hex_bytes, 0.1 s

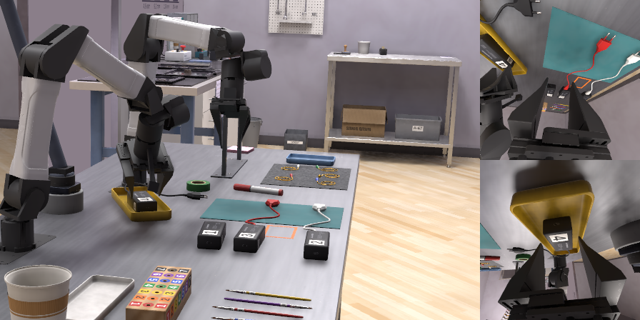R -204 431 1803, -17 82 54, -93 4 -37, 63. L -11 332 1923, -2 90 -43, 100 -2 -8, 41. Camera 484, 1 19 98, 100 -3 0

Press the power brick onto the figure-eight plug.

80285371D80080080029F800800800800800800748
